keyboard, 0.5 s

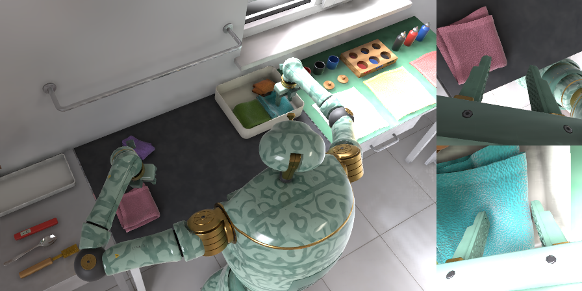R 380 1415 1202, 2 100 4, 88 -4 47, 54. L -165 1244 686, 16 95 25, 99 -15 -7, 45. Base. Camera 1451, 5 83 56, 100 -6 0

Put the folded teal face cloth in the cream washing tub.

R> a2 r3 s1 i2 l3 x5
